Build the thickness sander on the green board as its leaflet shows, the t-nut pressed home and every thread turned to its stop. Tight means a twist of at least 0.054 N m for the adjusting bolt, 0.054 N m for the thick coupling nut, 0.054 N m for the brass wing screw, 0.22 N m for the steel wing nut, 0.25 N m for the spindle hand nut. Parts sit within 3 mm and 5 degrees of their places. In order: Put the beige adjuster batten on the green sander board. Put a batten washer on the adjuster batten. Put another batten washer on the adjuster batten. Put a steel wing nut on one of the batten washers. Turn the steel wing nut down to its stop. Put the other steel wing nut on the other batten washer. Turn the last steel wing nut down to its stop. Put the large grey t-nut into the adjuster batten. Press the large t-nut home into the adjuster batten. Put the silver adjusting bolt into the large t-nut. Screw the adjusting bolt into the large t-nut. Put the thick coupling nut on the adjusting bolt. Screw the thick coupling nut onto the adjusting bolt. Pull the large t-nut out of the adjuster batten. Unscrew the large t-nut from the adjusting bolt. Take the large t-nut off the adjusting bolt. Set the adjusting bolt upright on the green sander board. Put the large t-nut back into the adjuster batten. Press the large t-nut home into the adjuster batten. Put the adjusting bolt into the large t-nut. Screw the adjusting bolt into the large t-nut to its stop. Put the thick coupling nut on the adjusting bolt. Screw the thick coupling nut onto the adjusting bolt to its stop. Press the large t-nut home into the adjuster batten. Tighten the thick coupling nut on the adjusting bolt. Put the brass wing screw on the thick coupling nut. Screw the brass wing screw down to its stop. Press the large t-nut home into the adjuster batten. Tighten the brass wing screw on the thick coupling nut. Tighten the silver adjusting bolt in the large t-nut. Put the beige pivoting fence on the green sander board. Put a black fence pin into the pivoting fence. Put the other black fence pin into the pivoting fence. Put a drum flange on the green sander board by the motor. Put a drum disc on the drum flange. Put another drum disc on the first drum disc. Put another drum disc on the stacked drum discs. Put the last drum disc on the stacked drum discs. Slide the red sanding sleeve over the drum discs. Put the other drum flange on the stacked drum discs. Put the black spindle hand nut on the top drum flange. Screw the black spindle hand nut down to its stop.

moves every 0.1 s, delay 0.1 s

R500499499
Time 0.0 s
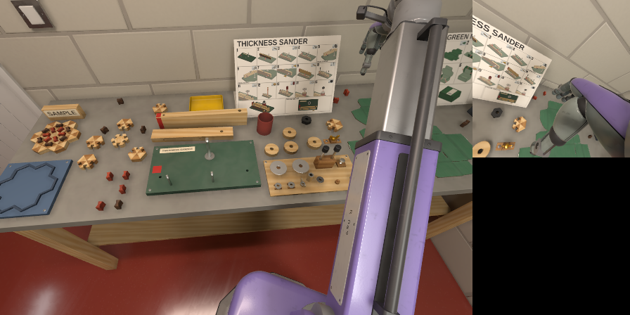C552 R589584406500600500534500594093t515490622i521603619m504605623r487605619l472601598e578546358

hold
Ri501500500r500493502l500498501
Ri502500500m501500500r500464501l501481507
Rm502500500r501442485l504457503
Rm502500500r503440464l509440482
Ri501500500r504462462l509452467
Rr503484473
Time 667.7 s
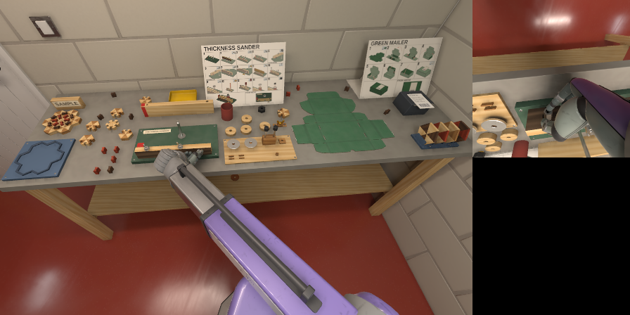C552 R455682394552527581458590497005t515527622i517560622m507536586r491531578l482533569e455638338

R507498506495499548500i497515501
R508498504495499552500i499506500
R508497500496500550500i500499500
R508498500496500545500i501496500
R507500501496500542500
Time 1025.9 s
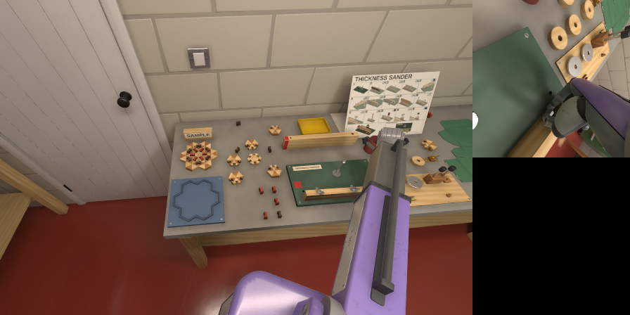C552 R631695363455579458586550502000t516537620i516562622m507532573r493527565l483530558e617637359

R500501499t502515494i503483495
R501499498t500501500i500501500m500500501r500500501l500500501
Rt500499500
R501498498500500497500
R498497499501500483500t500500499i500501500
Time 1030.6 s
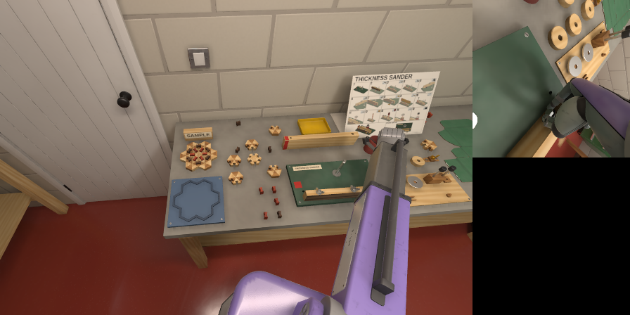C552 R631695363455579457586550502000t516536621i516561622m507532570r493528562l483531556e617637359

R501499498
R501498498501500497500i500501500
R498497499502500483500t500500499i500501500
R495496498502500467500t500498499i499503500
R493496498503500458500t500494500i499507501m500500503r500500503l500500502
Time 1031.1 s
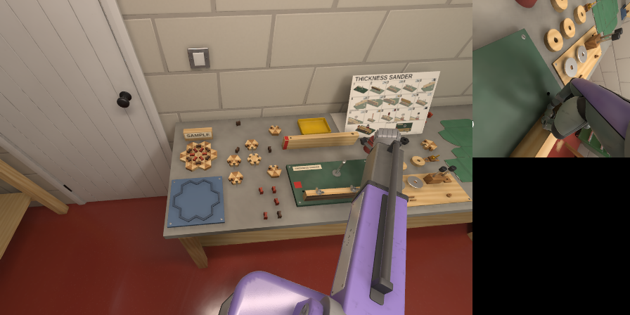C552 R631695362467585458593537503000t516532621i516563622m507532571r493528563l483531556e613637358

R493498498504499455500t500493500i499508500m500499507r499501506l500500507
R492500498504499455500t500495501i499508500m500502510r499502511l500500510
R492501498504500457500i499506500m500502506l500500506
R495500499503500471500m500501504l500500505
Rm500501503r499501503l500500504
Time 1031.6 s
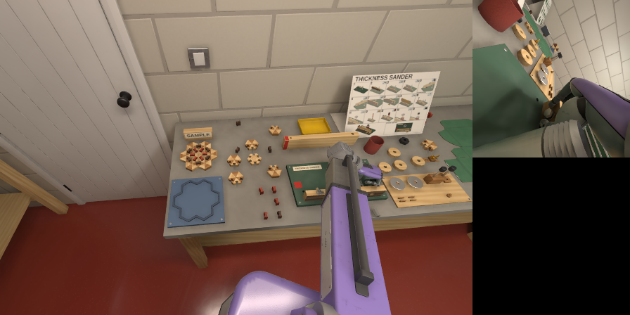C552 R630695362533587464594466503012t515526622i515572623m507533580r492529574l482531565e582650353

Rm500501503r499502503l500501505
Ri499500499m500501503r500501502l500501502
R500500499m499501503r500501501l500501502
R500500499500500498500t500503500i500495500m499502504
R499500498500500494500t500507500i501491500
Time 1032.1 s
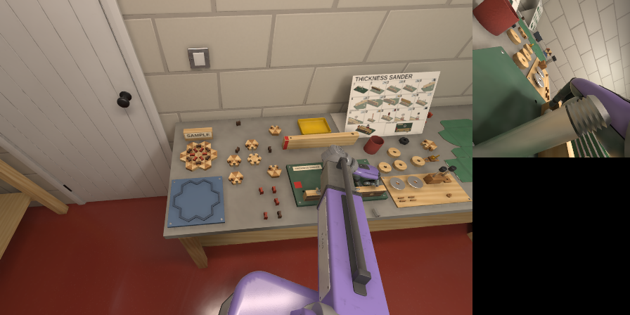C552 R630695362538585464592461503013t515526622i515572622m506535585r491531578l482532569e578654353

R499500498500500493500t500510500i501491500
Rt499504500i501491499
Ri500496499
Rt500509496i501490498m500500498r500499498l501500500
R501500499500500501500t502522491i503480494m501498496r500499496l501500497
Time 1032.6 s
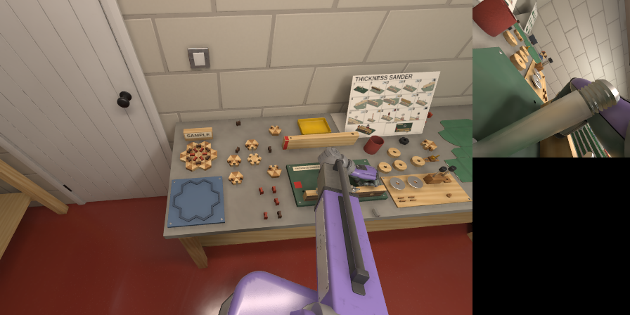C552 R630695362544582464589454503003t515532622i516563622m506536587r491531578l482532570e576657353

Rt504531484i506470488m501498496l502499496
R501501499500500502500t504525488i505473490m500498496r500499496l502499496
R502503500500500502500t503518493i503482494m500498496r500499496l502500496
R504503500500500511500t502514496i502484496m500498496r500499496l501499496
R506502500498501527500t502517494i503480494m500499496r500499496l501499496
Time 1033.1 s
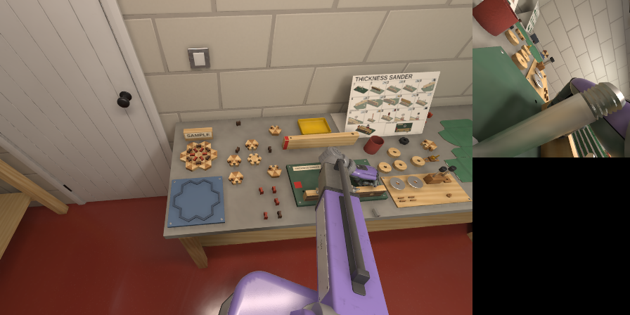C552 R630695362541584464590457503000t515535621i516562622m506533581r492530573l484531564e577656353

R507501499497501540500t503520491i504477492m500499496r500499496l500499496
R507502499496500546500t504524489i505474490m500499496r500499496
R506502499496499549500t504527487i505471488m500499496r500499496
R505502500497499549500t504530484i506468486m500499496r500499496l500501498
R504502500498500539500t504531483i506467485r500500496
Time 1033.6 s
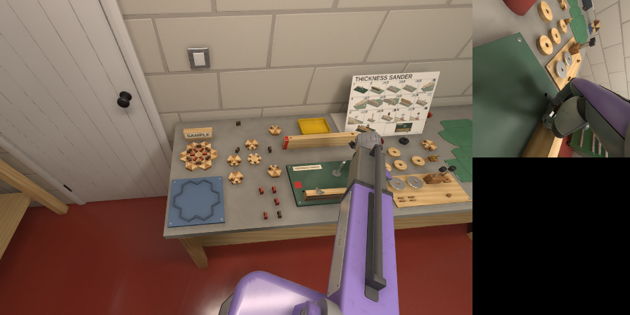C552 R631696362478588458596526503000t516535621i516561622m507532575r492528568l483530559e601640356

R502501500499500522500i506467485m500500497
Rt505531483r500501499
hold
Ri506466485m500501498r499502500
Rt503524489i504474490r499501500
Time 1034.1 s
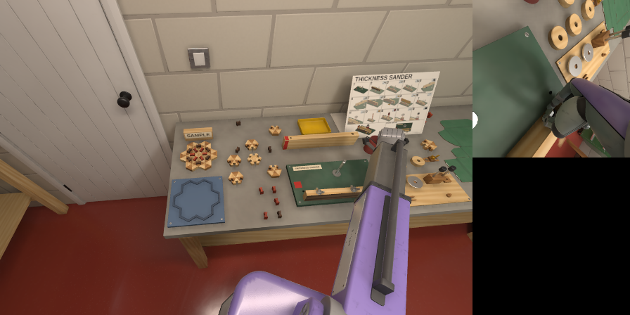C552 R631695363456579457586550502000t515536621i516561622m507532571r493527563l483531557e617637359

R501501499t501508497i501491498m500500501
R502500499t500499500i499500500r500500501
R502499499500500500500i499500500
R501498499500500497500t500499500i500501500
R498497499501500483500
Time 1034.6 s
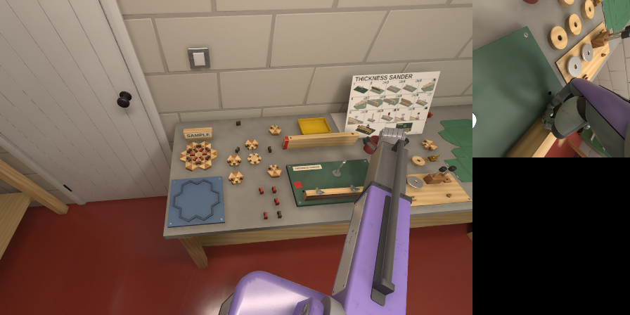C552 R631695362456579457587550502000t515533621i516563622m507532572r493527563l483531557e617637358

R496496498503500468500t500498499i500503500
R493496498504500458500t499494499i499507500m500501503r499500503l500500503
R492498498504499455500t499492500i499507500m500501507r499501506l500500505
R492500499504499455500t500494501i499506501m500501505r499503508l500501509
R493501499504499457500t500498501i499505501m500503510r499503507l500501506
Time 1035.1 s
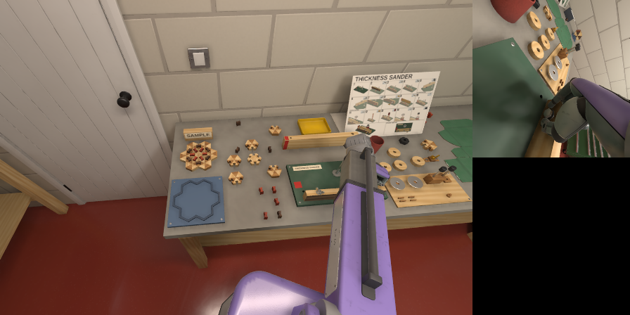C552 R631695362508592461600493504009t515526621i516569623m507533577r492528568l483531561e593642355

R495501499503500471500i499504500r499501505
Ri499503500m499502507r499501503l500501502
Ri499500500m499501503r500501503l500501502
R500499499m500501502r500501503l500501502
Rm500501501l500501502
R500499499500500498500t500503500i500492499l500500504
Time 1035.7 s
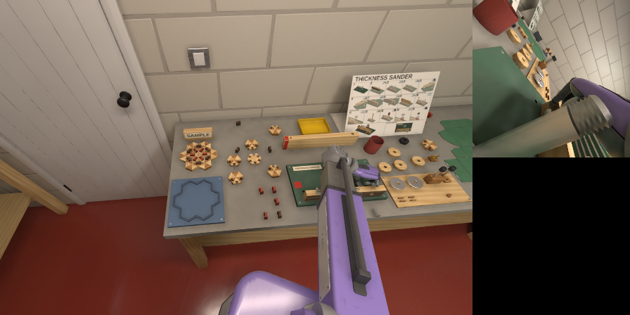C552 R630695362537585464592461503014t515526622i515573623m506536586r491531576l482532567e578654353

R500500498500500494500t500507500i501490499
R499500498500500493500t500509500i501491499
Rt500506500i501492499
hold
Rt500505498i500499500
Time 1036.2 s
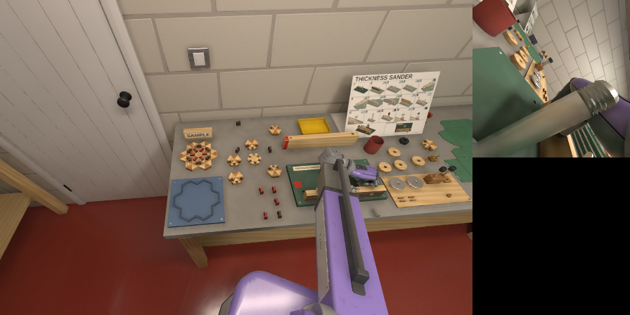C552 R630695362543583464589455503002t515532622i516563622m506536587r491531578l482532570e576657353

R501500499500500501500t501515494i501490498m500499496r500499496l501499497
Rt502519492i503485496m500498496
R501501499500500502500t501513495i502488497m500498496r500499496l502499496
R502503500500500502500t501516495i502484496m501498496r500499496l502500496
R504503500499500511500m501498496r500499496l502500496
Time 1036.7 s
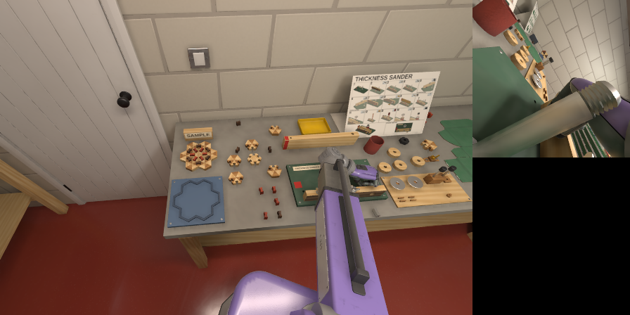C552 R630695362542583464590456503000t515535621i517562622m506535583r492530575l483531567e577656353

R506503500498500526500t503517494i503482495m500499496r500499496l501499496
R507502499497501540500t504521491i504479493m500499496r500499496l500499496
R507502499496501547500t504525489i504476492m500499496r500499496l500499496
R507502499496500549500t505527487i504472489m500499496r500499496
R506503500497499549500t505530485i503469487m500499496r500499496l501501498
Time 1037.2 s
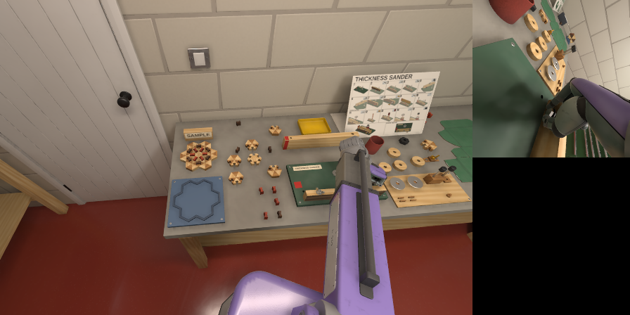C552 R631696362500592460600501503000t515536621i519562622m507533577r492529570l483530560e593643356

R505502500498499540500t505533482i504466485m500500496r500500496
R502501500499499522500i506467485l500501499
R500501499500500508500i506468486m500500497
Rt505531484i506469487m500500498r499502500
Rt505530485i506470488
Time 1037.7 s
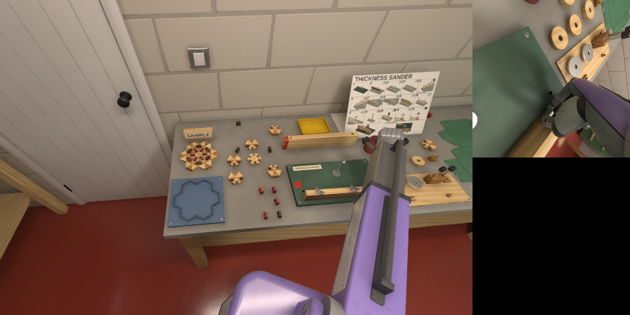C552 R631695363456579457587550503000t516536621i516562622m507532571r493527563l483531557e617637359

Rt503523490i504477492
R500501499t501508497i501492498r500500501
R501499498t500499500i499500500m500500501l500500501
R502499498500500500500i499500500l500500501
R501498498500500497500t500499500i500501500l501500500
